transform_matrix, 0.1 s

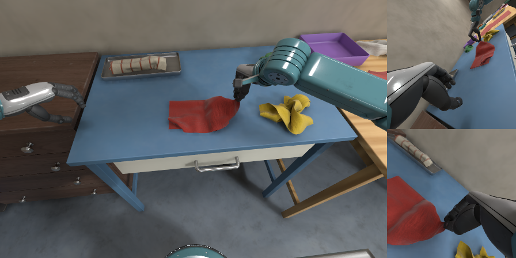R 583 -188 861, 4 8 -100, 100 0 4, 0, tips 13 35 124, 21 47 124, 4 46 125. L 531 281 896, 28 -31 -91, -60 68 -42, 36, tips 15 -21 124, 21 -72 125, 4 -72 125. Base. Head -6 54. Camera 178 -7 1263, 58 -6 -81, -10 -99 0
right matrix: -0.001 0.999 0.038 0.583 0.997 -0.002 0.079 -0.188 0.079 0.038 -0.996 0.861; gripper: 0.000; thumb: 0.013 0.035 0.124; index: 0.021 0.047 0.124; middle: 0.004 0.046 0.125
left matrix: -0.747 -0.602 0.280 0.531 -0.664 0.678 -0.314 0.281 -0.001 -0.421 -0.907 0.896; gripper: 0.036; thumb: 0.015 -0.021 0.124; index: 0.021 -0.072 0.125; middle: 0.004 -0.072 0.125
base: 0.000 0.000 0.000
head: -0.100 0.948

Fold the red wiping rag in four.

right matrix: -0.001 1.000 0.031 0.582 0.995 -0.002 0.099 -0.205 0.099 0.031 -0.995 0.849; thumb: 0.017 0.050 0.119; index: 0.020 0.038 0.121; middle: 0.005 0.043 0.123
left matrix: -0.747 -0.602 0.280 0.531 -0.664 0.679 -0.313 0.281 -0.002 -0.420 -0.907 0.896; middle: 0.004 -0.071 0.125
